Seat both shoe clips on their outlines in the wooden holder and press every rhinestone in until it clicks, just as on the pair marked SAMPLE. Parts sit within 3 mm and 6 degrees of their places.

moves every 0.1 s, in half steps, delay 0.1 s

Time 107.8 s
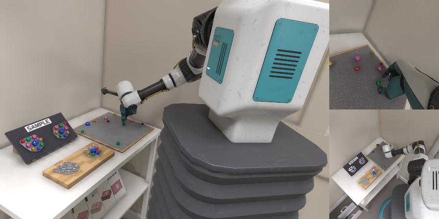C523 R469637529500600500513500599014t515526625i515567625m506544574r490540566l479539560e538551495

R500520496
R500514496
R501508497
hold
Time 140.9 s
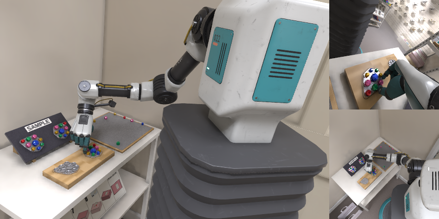C523 R441637454500600500510500400012t515527624i515563626m506545562r490543556l478542551e512570472

hold
R501478497
R501462497
R502466499502498499500t500501500i499502500m500500502r500499502l500499501
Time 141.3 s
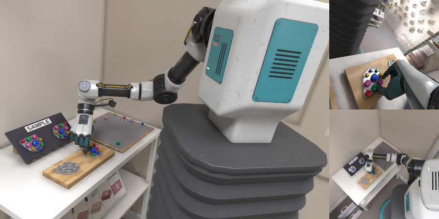C523 R441637454500600500510500400012t515527624i515563626m506545562r490543556l478542551e512570472

Rt500502500i500502500m500499507r501497503l501497503
R501496497500500500500m500499505r500498506l500499504
Rm500498505r500499504l500499503
Rm500498504r500500503l501499506
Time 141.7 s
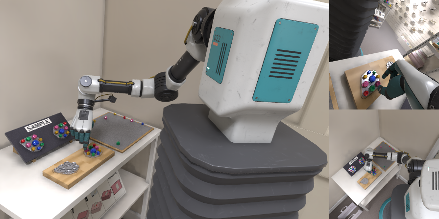C523 R441633454500600500510500401011t515528624i515565626m506544568r490540560l478540553e512569474

R503494497t499505500i500493499m500500506r500500505l501499505
R505490496
R507486492t500504500i500494500
R512486488t500504500i500496500
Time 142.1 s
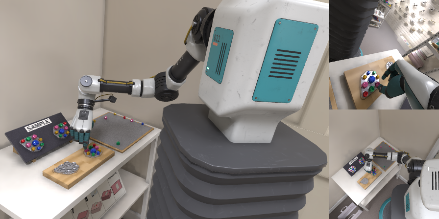C523 R441632453500600500510500401005t515532624i516560625m507543573r490540565l479539559e513568475

R513488485t500504500i500496500
R509492487t500504500i501495500
Rt500504500i500495500
Rt500504500i501495500
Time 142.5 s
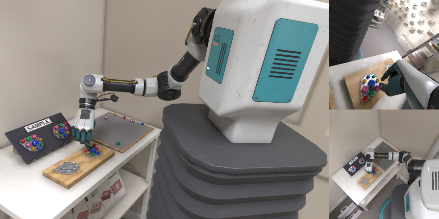C523 R443630451500600500510500401000t515536624i516555626m506543574r490540566l479539559e515568476

R501496497t500504500
Rt500505500
Rt501505498i501494498m500500499r500500499
Rt501509497i501489497m500500497r500500497l500501498
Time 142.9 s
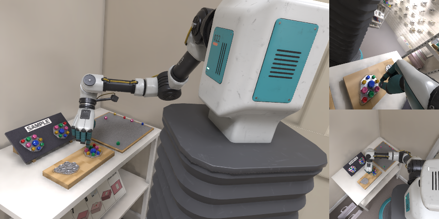C523 R443630451500600500510500401000t515540625i517552626m506543574r490540566l479539559e515568477

Rt501512495i502486495l501500497
Rt501512496m500500497r500500497l501500497
Rt501509497i501492497m500500497r500500497l501501498
Rt501508498i501494498m500500497r500500497l500500498
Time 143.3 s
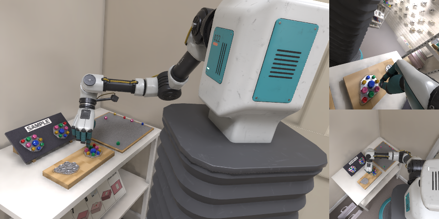C523 R443630451500600500510500401000t515540624i517550625m506543571r490540563l479539556e515568477

Rt501506499i501497499r500501498l500501498
Rt501505499i500498500m500500501r500501500l500500501
Rm500500502r500501502
Rt501511496i501492497
Rt501514495i502487495m500501498r500501498l500500498
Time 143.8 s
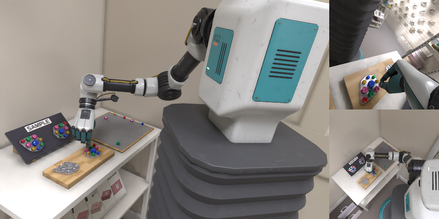C523 R443630451500600500510500401000t515540625i517551626m506543570r490541561l479540556e515568477

R501502497m500500497
R503512492m500500497
R505520487m500500497r500501497l501501498
R504518489m500500497l501501498
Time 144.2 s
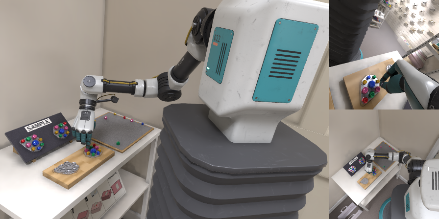C523 R444632450500600500510500401000t514542624i517551625m507543567r490542559l478540554e515568476

R502512495m500500497r500501497l500501498
R501510497m500501498r499501498
R501510497l500501499
R501506497m500501499
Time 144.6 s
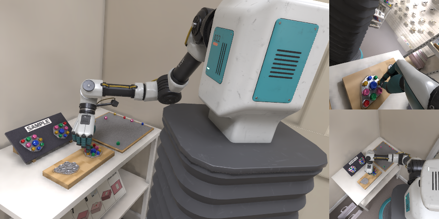C523 R444635449500600500510500401000t514542624i517551625m507544564r490543556l478541552e516570473

R502500499
R502488499
R508482499
R523482494
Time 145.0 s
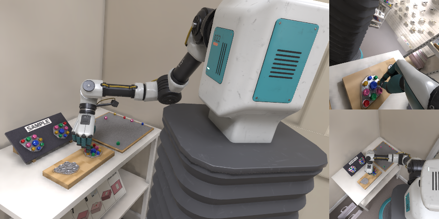C523 R444635450500600500510500401000t514542624i517551625m507545563r490543556l478542551e516571473

R533490491
R527500492
R514506496
R504512498
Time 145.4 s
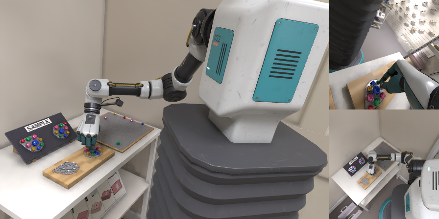C523 R449634449500600500510500401000t514542624i517551625m507545563r490543556l478542551e520569477

R501512497
R499508498
R500500500
R500488500
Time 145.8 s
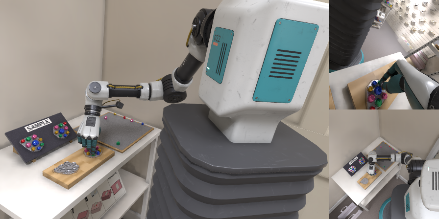C523 R449636448500600500510500401000t514542624i517551625m507545563r490543556l478542551e520570476

R498482505
R493484523
R492490535
R493496527
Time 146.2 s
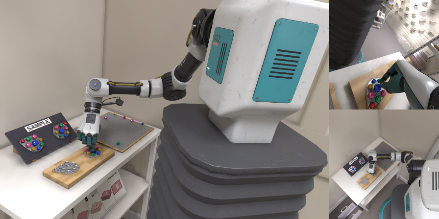C523 R448633452500600500510500401000t514542624i517551625m507545563r490543556l478542551e520568478

R497502512
R501508502
R501510497
R501508497
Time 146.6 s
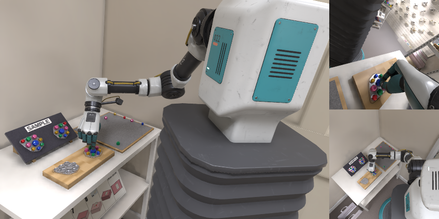C523 R448635454500600500510500401000t514542624i517551625m507545563r490543556l478542551e519567479

R500502500t502508498i502490497m500500501
R500494500m500500502r500499502l500499501
R507488497i501492497m500499503l500499502
R525486487t501502499i499501500m500499504r500499504l501498503
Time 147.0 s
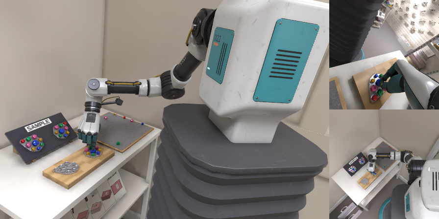C523 R448634454500600500510500401000t514540625i517549625m506545564r490542557l478541552e519567479

R535492480t501503499m500499506r500499505l501498504
R528498485m500500506r500499505l501499505
R514506492m500500505r500499504
R505510496m500500503r500499503l500500503
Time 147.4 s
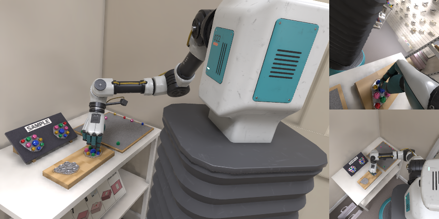C523 R453634452500600500510500401000t514539625i517550625m506544571r490541563l479539557e523565482

R501512497m500500502
R499508498r500500502
R500500500
R500488500t502515495i502487495m500500499r500500499l500500499
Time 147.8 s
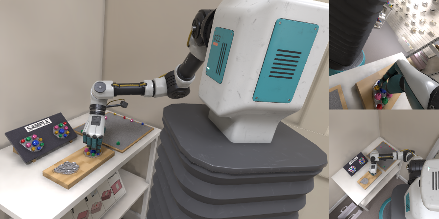C523 R453636452500600500510500401000t514539625i517550625m506544574r490540566l478539559e524566481

R500480504t501504499i500501500m500500498r500500498
R502482519m500500499r500500499
R504492527t502510497i501495498
R504502523t502515495i502487495m500500497r500500497l501501497
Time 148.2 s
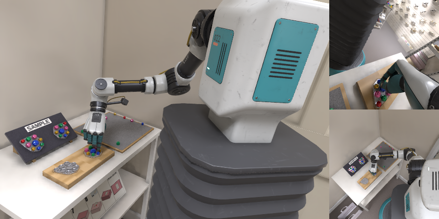C523 R453633453500600500510500401000t514540625i517552626m506544572r490540564l478539558e524564483

R502506510
R501510502m500500497
R499510498m500500497r500500497l500500498
R501508497m500500497l500500498
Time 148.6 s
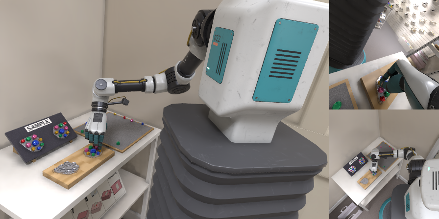C523 R454635457500600500510500401000t514542624i517551625m507544569r490540562l479540555e523563484

R499500498m500500497r500501497l500501498
R499488498m500500497r500501497l500501498
R499482498m500500497l500501498
Rm500501498r500501498l500501498
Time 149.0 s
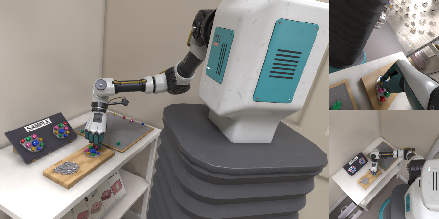C523 R454634457500600500510500401000t514542624i517551625m507544565r490541558l478541553e523563484

R501492497m500501498
Rr500501499
Rr500501499
R500496500
R489496509
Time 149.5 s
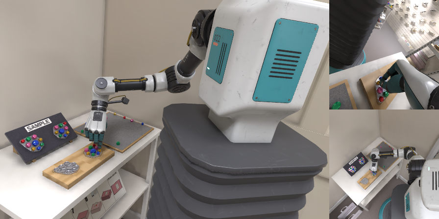C523 R454633457500600500510500401000t514542624i517551625m507545563r490542556l478542551e523562485

R479496521
R479498521
R486502513
R495508502
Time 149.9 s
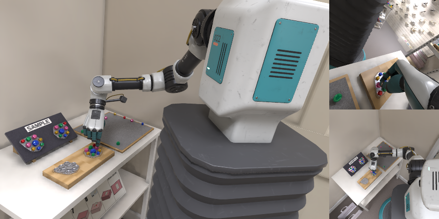C523 R451633460500600500510500401000t514542624i517551625m507545563r490542556l478542551e521562484

R499510498
R501508497
R500504500
R500496500
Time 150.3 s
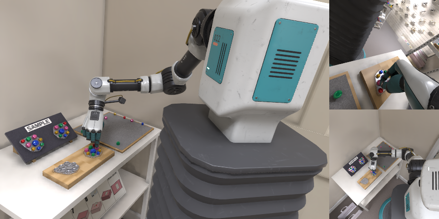C523 R450635461500600500510500401000t514542624i517551625m507545563r490542556l478542551e520564483

R500486500t502509497i502489496m500500501r500500501l501499501
R490484511i501491497m500500502r500500502
R478486523t502511497i502490497
R478496523t502512496i502489496
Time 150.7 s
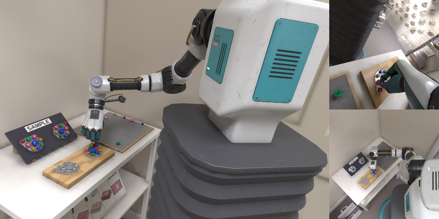C523 R449634462500600500510500401000t514541624i517551626m507545563r490542557l479541552e519563483

R486504513t502510497i501492497
R495508504t502502499i500501500m500499503r500499502l500499503
R500510500m500499506r500498505l500499505
R502508499m500499507r500498506l500499505
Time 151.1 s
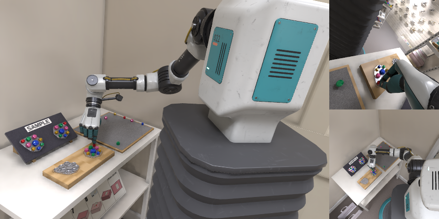C523 R446634465500600500510500401000t514540625i517550625m507544565r490542558l479541553e515563482

R501506497t501504499m500500505l500499504
R501494497m500500503r500500503
R501482497t502515496i502488496r500500501
R495480485t501505499i499501500m500500499r500500499l501500499
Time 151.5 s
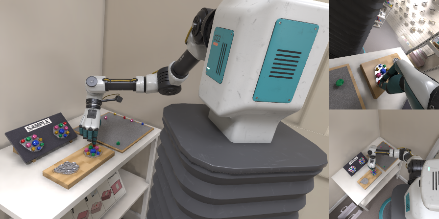C523 R446635465500600500510500401000t514538625i517549625m507544572r490540564l478539558e515564481

R487486471m499500500r499500500l501500500
R485496467m500500501r500500501
R491502480l500500501
R498506490r500500501l500500501
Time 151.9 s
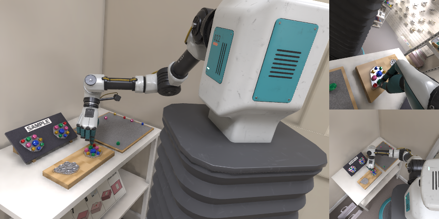C523 R444633462500600500510500401000t514539625i517549625m506544572r490540564l479539558e514565479

R501510497m500500501
R502510499
hold
R502494499
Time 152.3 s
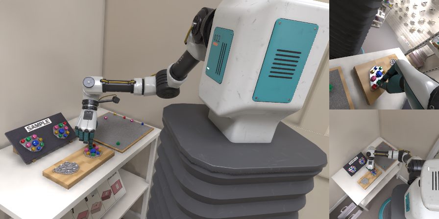C523 R444635460500600500510500401000t514539625i517549625m506543574r490540566l479539559e514566477

R501484497
R494482483
R487488466
R486496465
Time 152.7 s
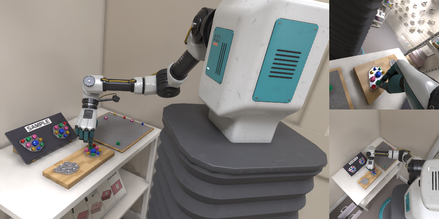C523 R443634459500600500510500401000t514539625i517549625m506544574r490540566l479539559e514566478

R490502478
R496506491
R501510497
R502510499
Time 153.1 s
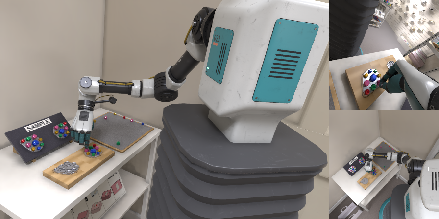C523 R441634455500600500510500401000t514539625i517549625m506544574r490540566l479539559e512569474

hold
R501494497t502512496i502490496m500500497r500501498l500500498
R501484497i502491497r500500497
R505476491t502504499i500502501m500500497r500500497l500500498
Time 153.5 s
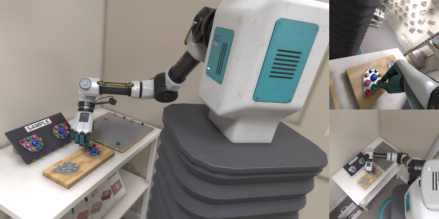C523 R441635455500600500510500401000t514539625i517549625m506544574r490540565l479539559e512569473

R511474482t502504499i499503501m499500500r499500500l501500500
R514478478t502505499i499501500m500500502r500500502
R511482482t502514496i501489496m500500499r500501500l500501500
R506490489t502513496i501490496m501500497r500500497l500500498
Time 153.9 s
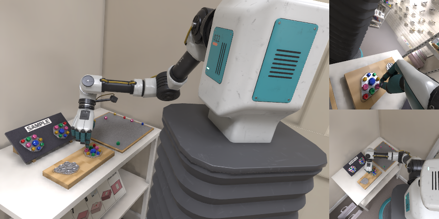C523 R443631452500600500510500401000t514540625i517551626m506543572r490540564l479539558e515568476

Rt502504499i500499500m500500497r500501498l500501498
Rt502503499i500501500m500500501r500500501l501500500
Rm500500503r500500503l500500502
Rm500500503l500499503
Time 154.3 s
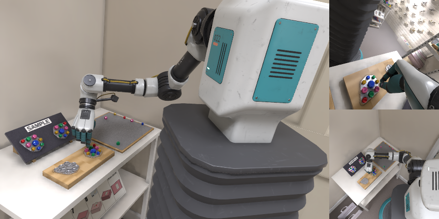C523 R443630451500600500510500401000t513539625i517550625m506544570r490541562l479540556e515568476

Rm500500503r500500502
hold
hold
Rr500500501
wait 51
R496498511500506500500t502503499i500502500
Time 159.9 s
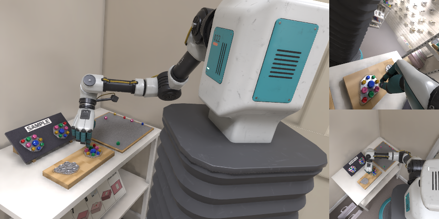C523 R443630451500600500510500401000t513539625i517550625m506543574r490541566l478539559e515568476

R491500524500514500500t502499499i499506501
R482500548500528500500t501493500i498512501
R473500567500540500500t501490499i498511500
R465500591500552500500i498514500
